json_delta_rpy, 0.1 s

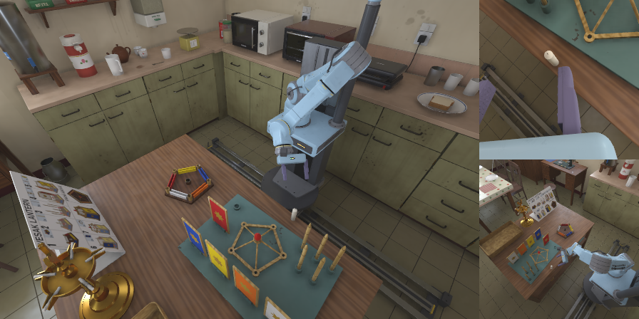R 513 276 186, 51 59 -63, 76 -65 -1, 72. Base. Camera 1034 595 843, -48 -54 -69, -72 69 -3

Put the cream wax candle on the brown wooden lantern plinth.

{"arm": {"position": {"x": -0.9, "y": 3.6, "z": 0.1}, "rotation": {"roll": 0.0, "pitch": -0.1, "yaw": 0.1}}}
